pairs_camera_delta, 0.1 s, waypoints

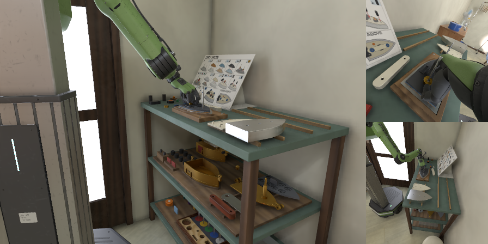R 41 -81 1128, 23 87 43, 70 16 -69, 12, tips 15 28 107, 18 65 107, 7 44 67, -10 41 59. Base. Camera 1050, -1 -97 -26

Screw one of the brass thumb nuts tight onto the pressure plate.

position x=+2 y=+0 z=+0 rotation rx=-0.7 ry=-26.0 rz=-8.4 grip=+3 thumb thumb_x=+0 thumb_y=-3 thumb_z=+0 index index_x=+0 index_y=+1 index_z=+0 middle middle_x=+0 middle_y=+0 middle_z=+0 ring ring_x=+0 ring_y=+0 ring_z=+1 | base forward=+0 left=+0 turn_left=+0.0
